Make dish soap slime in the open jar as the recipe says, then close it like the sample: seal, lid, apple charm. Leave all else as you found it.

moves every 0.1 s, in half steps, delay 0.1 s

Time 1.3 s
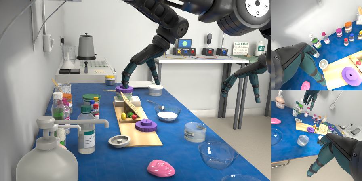C514 R598563494493600498410495544096t515488623i521606624m504606625r487607622e697566469 L506552483502600505596496527096t515512623i521394624m504394625r487393622e484468418

hold
R500496500 L500496500
R500486500e500486500 L500486500e500486500
R500472500e500472498 L500474500e500472502
R500460500e500460500 L500460500e500460502
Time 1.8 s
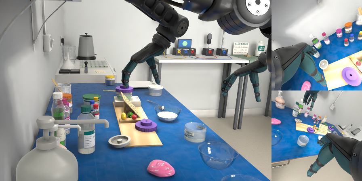C514 R598559494493600498410495544096t515488623i521606624m504606625r487607622e696563469 L506549483502600505596496527096t515512623i521394624m504394625r487393622e484465418

R500452500e497458503 L500452500e501458496
R500448500e495456505 L500446500e501456494
R500452500e497456503 L500452500e500456498
R500458500e500458500 L500458500e500458500
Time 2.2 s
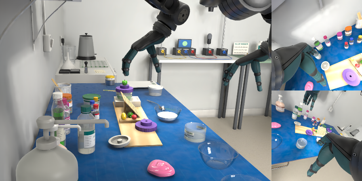C514 R598549494493600498410494544096t515488623i521606624m504606625r487607622e696554469 L506538483502600505596496527096t515512623i521394624m504394625r487393622e484456417

R500460500e500458500 L500460500e500458500
R500458500e498458500 L500458500e500458500
R500456500e500458500 L500458500e500458500
R500458500e500458500 L500458500e500458500
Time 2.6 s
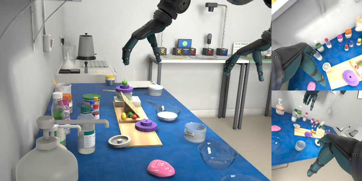C514 R598540494493600498410495544096t515488623i521606624m504606625r487607622e696546469 L506530483502600505596496527096t515512623i521394624m504394625r487393622e484447417

R500460500e500458500 L500460500e500458500
R500460500e500458500 L500460500e500458500
R500460500e500458498 L500460500e500460500
R500460500e500458498 L500458500e500458500
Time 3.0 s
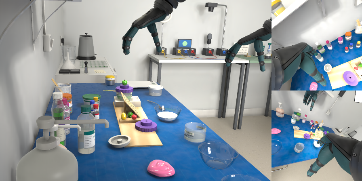C514 R598532494493600498410495544096t515488623i521606624m504606625r487607622e696537469 L506521483502600505596496527096t515512623i521394624m504394625r487393622e484438417

R500462500e502458499 L500460500e500458500
R500468500e505458495 L500468500e499460504
R500482500e507470496 L500482500e499472506
R500494500e505488497
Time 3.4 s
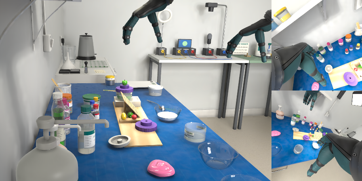C514 R598525494493600498410494544096t515488623i521606624m504606625r487607622e697529469 L506514483502600505596496527096t515512623i521394624m504394625r487393622e484430418

hold
hold
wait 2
B500500501
B501500506
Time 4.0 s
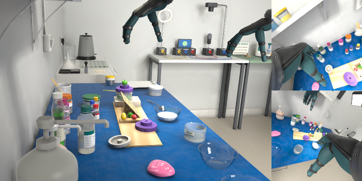C514 R598525494493600498410495544096t515488623i521606624m504606625r487607622e697529469 L506515483502600505596496527096t515512623i521394624m504394625r487393622e484430418

B503500513
B506500520
B508500527
B509500534
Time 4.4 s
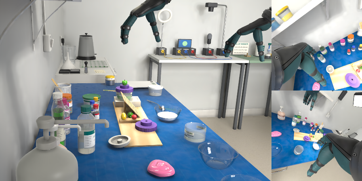C514 R595525494493600497409495541096t515488623i521606624m504606625r487607622e695529472 L504515480502600505595496530096t515512623i521394624m504394625r487393622e484430414

B511499541
B513499547
B516498553
B518497559
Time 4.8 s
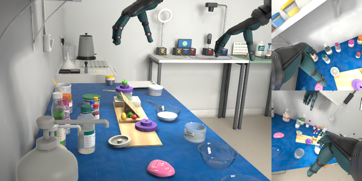C514 R586525494493600497405495530096t515488623i521606624m504606625r487607622e687529484 L497515470502600506591496541096t515512623i521394624m504394625r487393622e484430403

B520496564
B521495569
B523494573
B524492577
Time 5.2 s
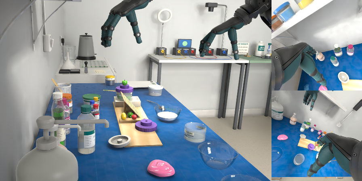C514 R570525494494600495401495510096t515488623i521606624m504606625r487607622e670529508 L488514452500600506581496559096t515512623i521394624m504394625r487393622e492430381

B525490581
B526488583
B526485585
B526483586
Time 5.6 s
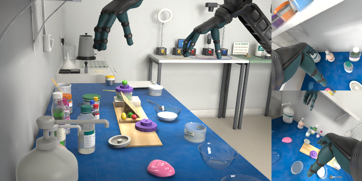C514 R555525492495600494401495486096t515488623i521606624m504606625r487607622e649529529 L485514432499600506565496576096t515512623i521394624m504394625r487393622e506430363

B526482587
B524480588
B522479588
B521478586
